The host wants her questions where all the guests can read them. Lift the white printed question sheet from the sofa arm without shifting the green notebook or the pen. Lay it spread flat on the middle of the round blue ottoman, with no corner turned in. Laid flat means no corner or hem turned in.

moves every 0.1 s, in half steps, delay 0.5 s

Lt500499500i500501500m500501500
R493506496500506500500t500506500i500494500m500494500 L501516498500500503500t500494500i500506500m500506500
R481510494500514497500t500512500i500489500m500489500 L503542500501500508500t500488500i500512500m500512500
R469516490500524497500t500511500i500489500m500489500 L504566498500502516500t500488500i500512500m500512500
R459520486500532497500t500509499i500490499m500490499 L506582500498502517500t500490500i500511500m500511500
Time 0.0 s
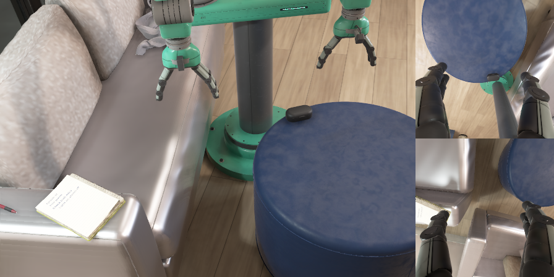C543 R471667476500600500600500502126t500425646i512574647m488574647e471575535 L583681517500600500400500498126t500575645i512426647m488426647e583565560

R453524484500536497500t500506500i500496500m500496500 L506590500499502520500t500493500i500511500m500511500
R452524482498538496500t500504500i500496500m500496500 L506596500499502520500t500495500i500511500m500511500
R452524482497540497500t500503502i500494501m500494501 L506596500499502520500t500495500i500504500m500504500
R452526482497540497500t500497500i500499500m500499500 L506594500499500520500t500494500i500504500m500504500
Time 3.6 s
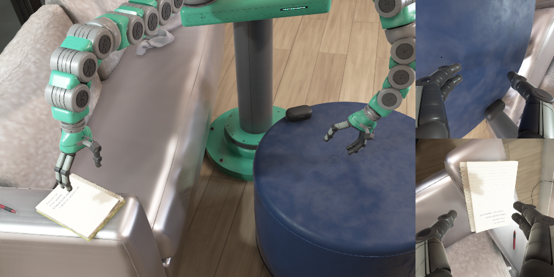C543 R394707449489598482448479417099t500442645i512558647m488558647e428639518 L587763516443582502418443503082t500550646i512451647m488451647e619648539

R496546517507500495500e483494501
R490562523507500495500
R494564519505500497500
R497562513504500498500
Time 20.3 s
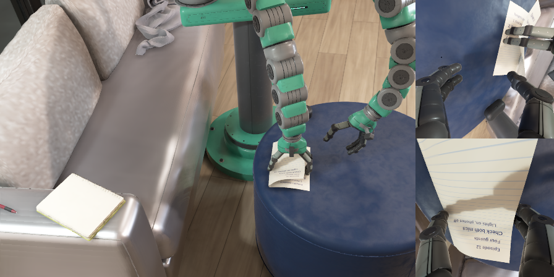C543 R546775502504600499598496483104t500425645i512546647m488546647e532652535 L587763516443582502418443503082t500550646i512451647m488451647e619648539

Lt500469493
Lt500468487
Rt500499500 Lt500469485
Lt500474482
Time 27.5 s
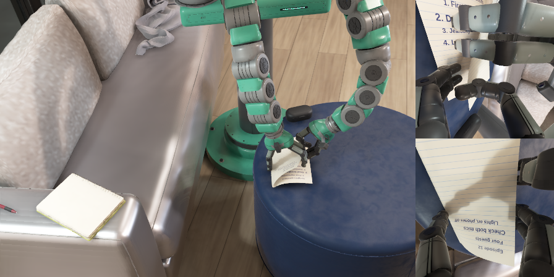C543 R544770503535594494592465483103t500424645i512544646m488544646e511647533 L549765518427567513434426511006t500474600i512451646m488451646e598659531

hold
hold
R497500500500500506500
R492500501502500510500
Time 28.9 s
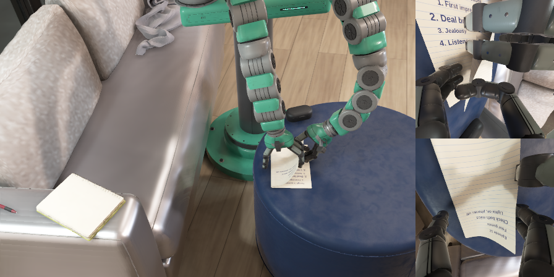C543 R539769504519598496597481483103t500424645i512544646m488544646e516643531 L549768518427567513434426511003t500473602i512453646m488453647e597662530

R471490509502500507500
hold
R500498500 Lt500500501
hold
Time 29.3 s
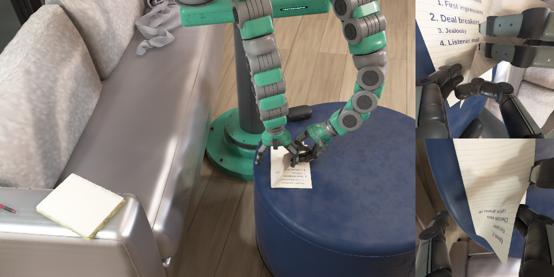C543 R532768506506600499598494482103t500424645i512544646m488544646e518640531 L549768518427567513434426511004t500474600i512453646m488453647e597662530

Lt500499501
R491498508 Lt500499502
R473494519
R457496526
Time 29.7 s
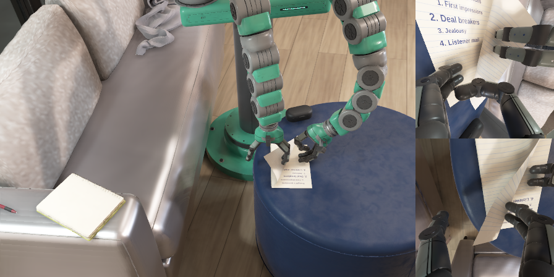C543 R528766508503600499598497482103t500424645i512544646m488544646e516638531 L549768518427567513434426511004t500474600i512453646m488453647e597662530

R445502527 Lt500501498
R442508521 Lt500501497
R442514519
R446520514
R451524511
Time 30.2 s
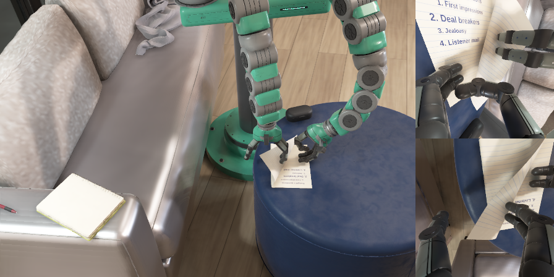C543 R524765510503600499598497482103t500424645i512544646m488544646e512636531 L549768518427567513434426511003t500473602i512453646m488453647e597662530

R466518505
Lt500500501
hold
Lt500499502
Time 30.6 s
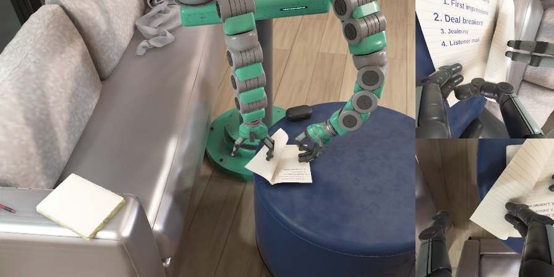C543 R512767514503600499598497482103t500424645i512544646m488544646e503637530 L549768518427567513434426511004t500474599i512453646m488453647e597662530

hold
R493500502500498500500 L495502503t500499502
R474498506500496500500 L483504507t500500501
R457498510500494500500 L472504511t500501498
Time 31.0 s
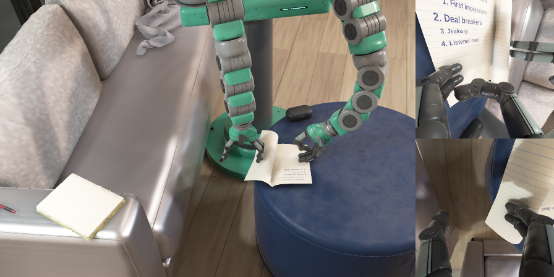C543 R507770515503600499598497482103t500424645i512544646m488544646e499639530 L549768518427567513434426511004t500474600i512453646m488453647e597662530

R451498511500494497500 L468502512m500497500
R451500511500494497500 L467502514i500497501
R451500511500494497500 L467502514
R450500512500496497500 L467502514i500498500m500498500
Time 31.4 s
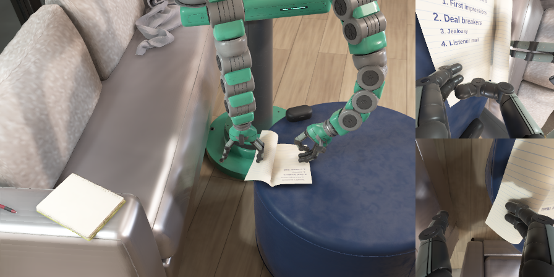C543 R506770516503600499599497483103t500424645i512544646m488544646e497639530 L548768518427567513434426511003t500473602i512453646m488453647e596661530

R450500512501496496500 L468504512
R452506509501496493500 L468502512t500500501
R455518506499498489500 L468502509m500496500
R461528503499500486500 L471502509i500496500m500495500
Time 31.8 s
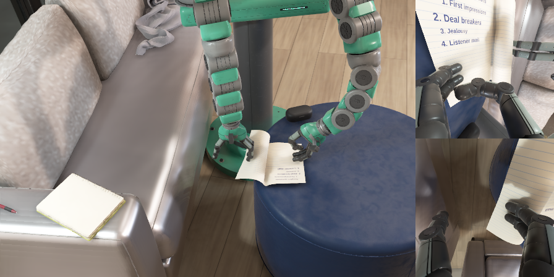C543 R495770518505600499599495488103t500424645i512544646m488544646e486638530 L541768520427568513433426511004t500474600i512453647m488453647e593660531

R473534503499500486500e437542527 L483502507t500499501i500496500
R483536504498500487500 L492502503t500499502i500495500m500492500
R487536502498500487500 Lt500499501i500496500m500491500
R492540503498500487500 Lt500501498i500497500m500489500
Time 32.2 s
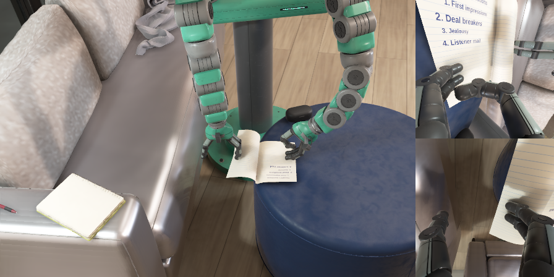C543 R485771520511599499599489490103t500424645i512544646m488544646e470640531 L535768522428568513433426511003t500474600i512453646m488453646e588660531

R499548502498500487500 Li500498500m500488500
R506556502499500483500 Lm500488500
R511560496496500480500e512572492 Lm500487499
R520566496495500478500e505582485 Lm500489499
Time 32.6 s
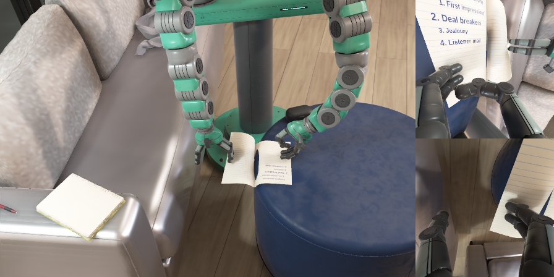C543 R481777521520598499598480490103t500424645i512544646m488544646e461649538 L533768523428568513433426512004t500473602i512453646m488453646e587660531

R531566495497500476500e503584484 Lm500491499
R538558493495500478500e511578491 Lt500500501m500494500
R545548497496500480500 Lt500499501m500496500
R551538496497502482500 Lt500499501m500497500
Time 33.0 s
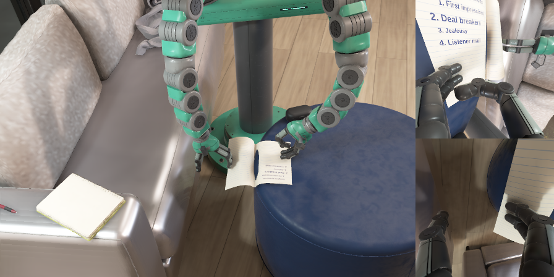C543 R481788521531595498595469490103t500424645i512544646m488544646e464663539 L533768523428568513433426511005t500474599i512452646m488452647e587660531

R545532497497502485500 Lt500499502
R541522496498500487500 Lt500499502m500496500
R533518499498500490500e501526493 Lm500497500
R530516499499502492500e495520490 Lt500501498m500495500
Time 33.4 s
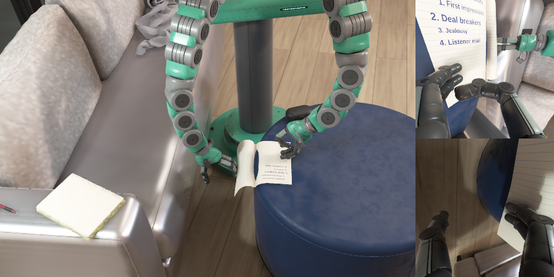C543 R490801519547588496588453492103t500424645i512544646m488544646e467679536 L533768523428568513433426511005t500474600i512452646m488452646e587660531

R524516500500502494500 Lm500493500
R517520499500500497500 Lm500495501
R508516499 Lm500493501
Lm500491501
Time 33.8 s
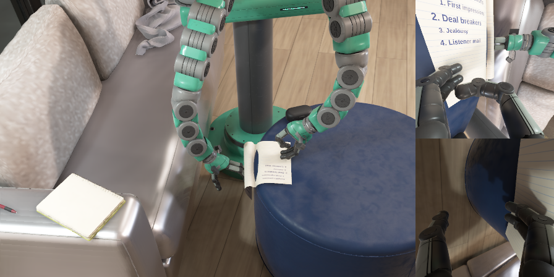C543 R498807519555584495583445492103t500424645i512544646m488544646e470688536 L533768523428568513433426511003t500473602i512453646m488453646e587660531

Lm500489500
Lm500487499
L497504503t500499501m500489499
R503504503 Lm500494499
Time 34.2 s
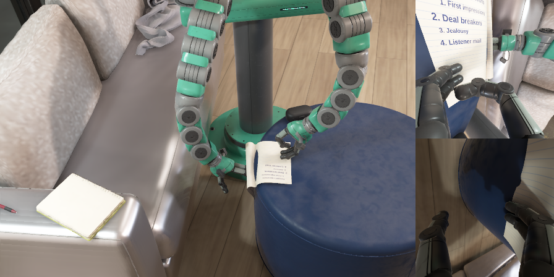C543 R501810518557582495582443492102t500424645i512543646m488544646e471692536 L533768523428568513433426511004t500474600i512453646m488453647e587660531

R504510501e498508496 Lt500499502m500497499
R504516501e495514493 L499504502500500503500t500499502m500498500
R504520501e494518495 Lt500500501m500498500
R503524503e497520497 Lt500501498i500497501
R503524503e498522499 Li500494501m500495500
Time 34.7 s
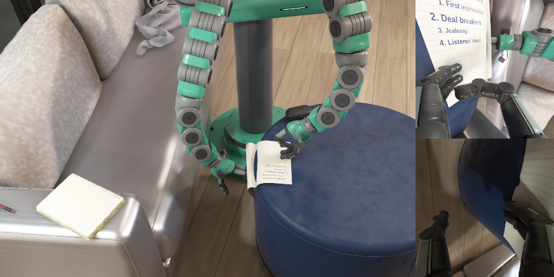C543 R501811518557582494581443492101t500424645i512542646m488543646e471692536 L533768523428568513433426512004t500473601i512452646m488452647e587660531

R503524503e497520497 Li500492501m500493500
R503526503t500499500e497520497 Li500490501m500495500
R503520500e498516499 Li500489500m500497500
Li500489499m500498500
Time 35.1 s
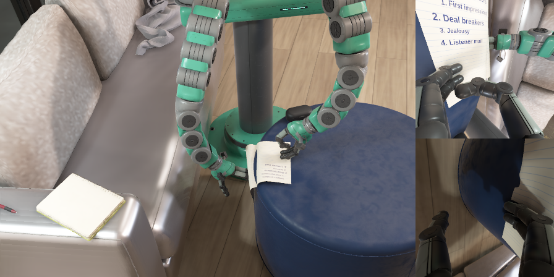C543 R502814518558582494581442492100t500424645i512541646m488542646e470696535 L533768523427567513434426512003t500473602i512453646m488453646e587660531

Lt500500501i500493500
R503502500 Li500496499
Li500497500
Rt500501500 Lt500499502i500498500
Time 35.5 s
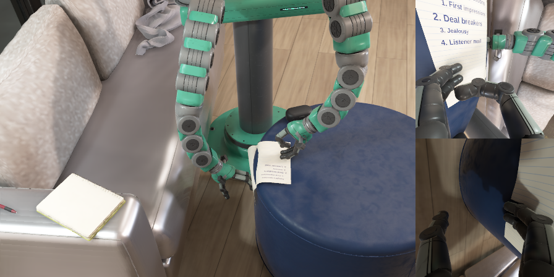C543 R502819518558582495581442492101t500423645i512541646m488542646e468700535 L533768523427568513433426512005t500474600i512452647m488452647e587660531

Lm500498500
hold
Lt500501498m500496500
Lt500501497i500496499m500493500
R504502498 Li500495499m500491500
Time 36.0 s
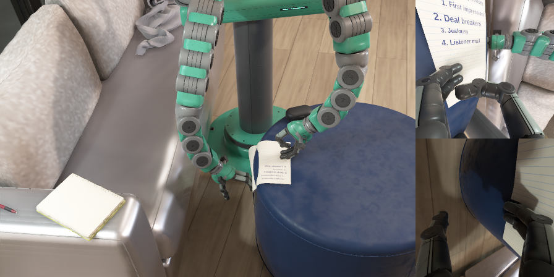C543 R502819518557582494581442492101t500423645i512541646m488542646e468700535 L533768523427567513434426512004t500474601i512453647m488453647e587660531

R503510500e491506495 Li500496500m500489500
R503512500e485508493 Li500498500m500487500
R504508498
R504502498 Lt500500501m500486499
Lm500485498
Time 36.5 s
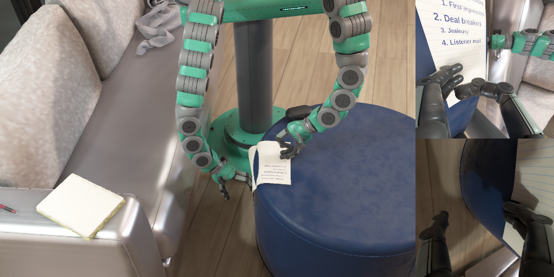C543 R502819518557582494581442492100t500424645i512541646m488542646e468700535 L533768523427567513434426512004t500474599i512453646m488453646e587660531

Lt500499502m500483498
Lm500482498
Lt500499502
Lm500481497
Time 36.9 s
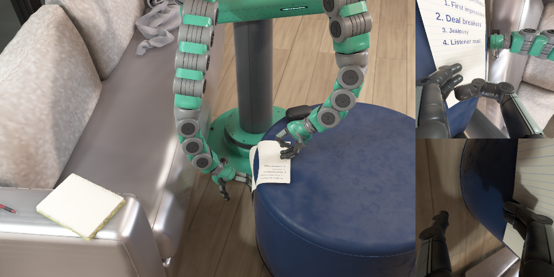C543 R502820518558582494581442492101t500424645i512542646m488542646e466701534 L533768523427567513434426512005t500474600i512452646m488452647e587660531

Lt500501498
Lt500506507
Lt500512519m500482498
Lt500515525m500483498
Lt500515518m500484498
Lt500519517
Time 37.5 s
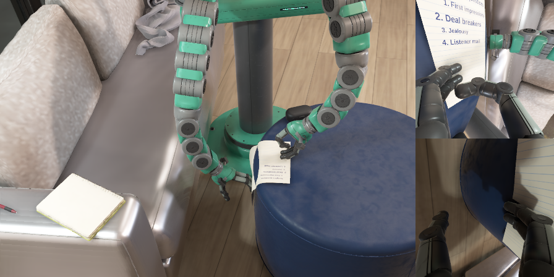C543 R502820518558582494581442492101t500424645i512542646m488542646e466701534 L533768523427567513434426511005t500473601i512452646m488451646e587660531

Lt500519514m500485499
Lt500520512m500486499
Lt500520508m500487499
Lt500522507m500487500
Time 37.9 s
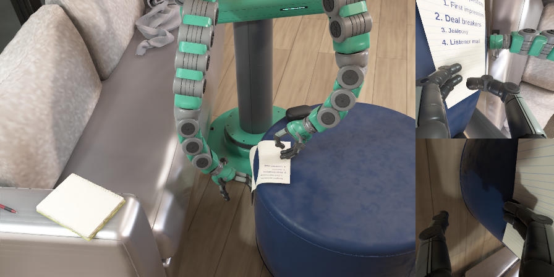C543 R502820518558582494581442492101t500424645i512542646m488542646e466701534 L533768523427567513434426511021t500489625i512452646m488451646e587660531

Lt500531507m500488500
Lt500530504
Lt500525501
hold
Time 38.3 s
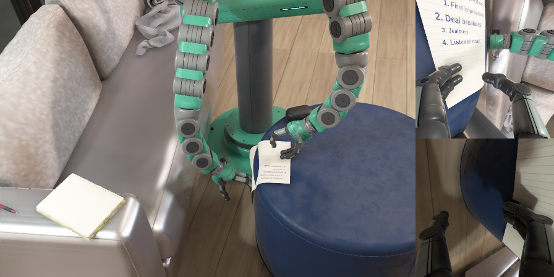C543 R502820518558582494581442492100t500424645i512542646m488542646e466701534 L533768523427567513434426512042t500510640i512452646m488452646e587660531

R500500500t500506501i500518500m500517500 Lm500487499
R482492503t500517500i500521500m500520500
R462480504500500503500i500523499m500522499 L497504503500500500500m500486498
R449466504500500506500i500519498m500517498 L493506502499500492500m500488499
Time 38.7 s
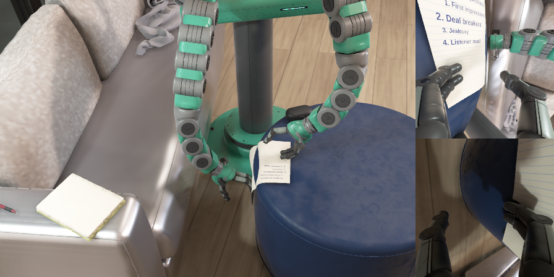C543 R502820518558582494581442492101t500424645i512542646m488542646e466701534 L533768523427567513434426512077t500546646i512452646m488452647e587660531

R444456507502500510500i500505499m500503499 L489508504496500480500m500494499
R442442509504500517500i500496501m500495501 L486510504495500472500m500498500
R441428504503498521500i500493501 L485512505495500466500
R447414507505498525500m500495501e478386495 L483514504493500465500m500498500
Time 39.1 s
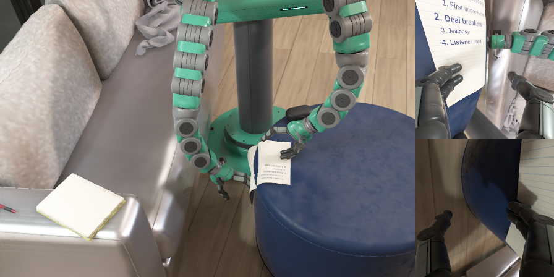C543 R497818519557582494582443492104t500440646i512561646m488561646e463699534 L533768523428568513433427512081t500550645i512452646m488452647e587660531

R455406503505498525500i500497500e484378497 L483514504493500465500
R470402504506498526500 L487514502494500464500
R476402500505500528500i500499500 L489514504496500465500
R484400500505498528500 L489516504495500466500
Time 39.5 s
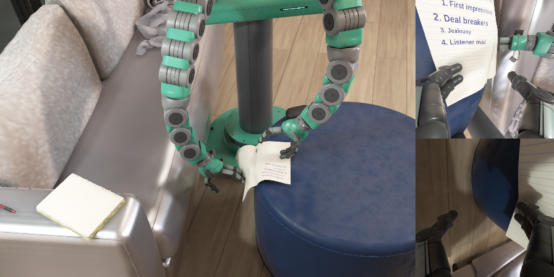C543 R486807520548587494587451491102t500441645i512561647m488560646e456684533 L531769523441580510421440513080t500550645i512453646m488454646e579652531

R492400501506498526500 L490516502493500468500
R491406498506498526500 L490514502495498469500i500496501
R493420502506500524500e572410496 L494514500495498475500
R497432500504500520500 L496512499497500479500e437506517
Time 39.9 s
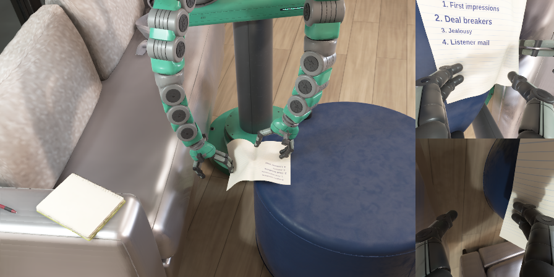C543 R478785521530595496595470490099t500441645i512558647m488558647e453659532 L529772524466594506407466516079t500550645i512454646m488454646e563645531

R502436501504500517500 L497512500497500482500i500493500e446508520
R502436501504500517500 L497512500497498482500i500492500
R502436501504500517500 L496512502497498482500i500491500
R500454497502500513500 L500510500498500487500i500494500
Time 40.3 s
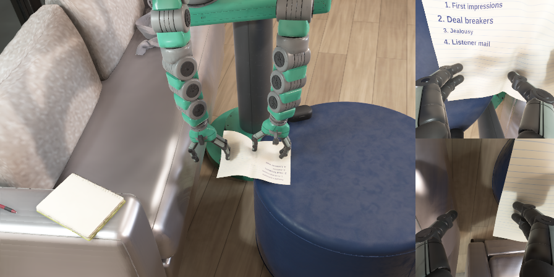C543 R476769521514599498598485491099t500441645i512557647m488558647e464637530 L528774524484599502403484516079t500550645i512454646m488454646e543643534

L500508500500500494500i500498500
R501498498 L501504498i500500501
Li500501500
hold
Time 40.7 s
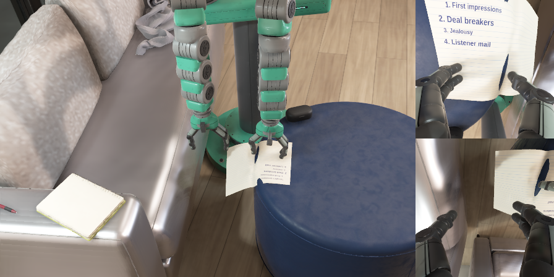C543 R476756521503600499599497490099t500441645i512557647m488558647e479624533 L527776524498600500401498516082t500550645i512451646m488451646e532645539

hold
hold
hold
hold
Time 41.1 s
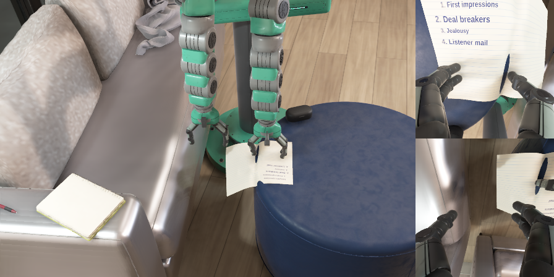C543 R476753521500600500600500490099t500441645i512557647m488558647e482622534 L527776524502600500401502516083t500550645i512450646m488451646e530645540

hold
hold
L513504498
L527504497
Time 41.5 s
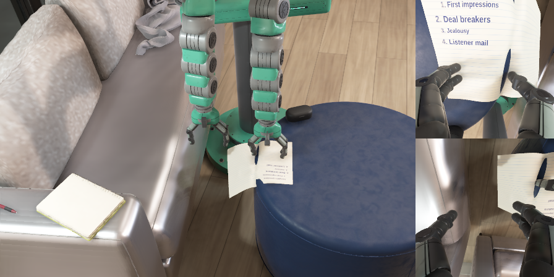C543 R476753521500600500600500490099t500441645i512557647m488558647e482622534 L527776524502600500401502516083t500550645i512450646m488451646e530645540

L539504494
L546504495
L552504495
L555506497
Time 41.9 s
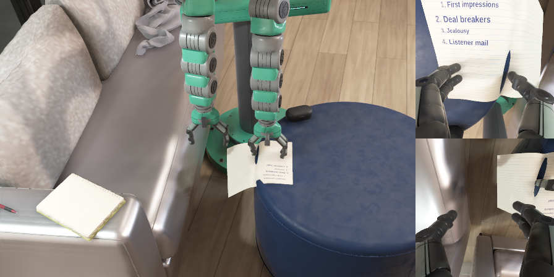C543 R476753521500600500600500490099t500441645i512557647m488558647e482622534 L528776524502600500401502516082t500550645i512451646m488452646e531645540

L561506497
L568506495
L576506491
L584506491
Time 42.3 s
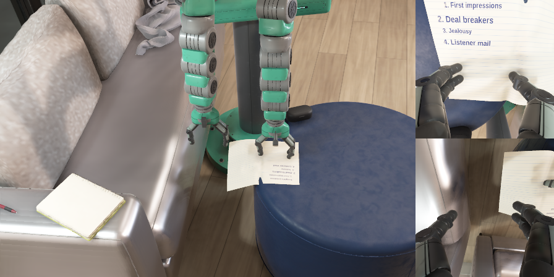C543 R476753521500600500600500490099t500441645i512557647m488558647e482622534 L536776523501600500401501516082t500552645i512453646m488454646e538645537

L589506492
L594506492
L594506492
L596506493
